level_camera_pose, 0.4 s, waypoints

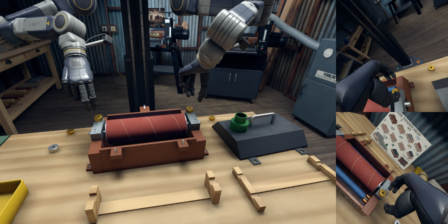R -238 239 489, 0 100 0, 38 0 -93, 36, tips 15 21 125, 24 72 126, 6 72 125, -10 40 66, -21 39 59. L 92 238 549, 0 100 0, 48 0 -88, 36, tips 15 -21 124, 24 -73 125, 6 -72 125, -10 -40 66, -22 -39 59. Base. Camera 397, 0 48 88, 100 0 0
R440560372500600500538500407036t500500500i500500500m500500500r500500500l500500500 L523560387500600500548500412036t500500500i500500500m500500500r500500500l500500500 B500500500

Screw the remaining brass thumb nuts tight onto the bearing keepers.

R423561381500600501574500433036r500499500 L537561401500600500583500444036
